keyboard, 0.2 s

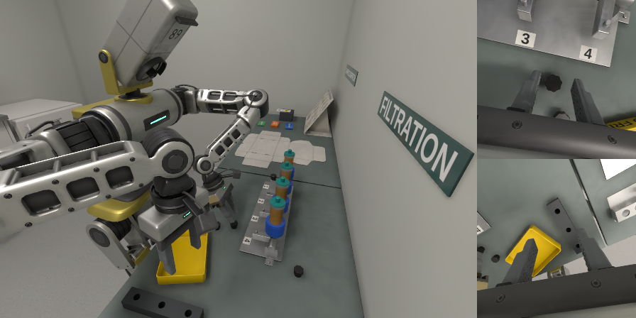R -98 350 287, 0 100 0, -55 0 -84, 55. L -12 535 602, 47 87 -15, -30 0 -95, 43. Base. Camera 594, 1 46 89, 100 -1 0

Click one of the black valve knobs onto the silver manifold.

L> f11 w1
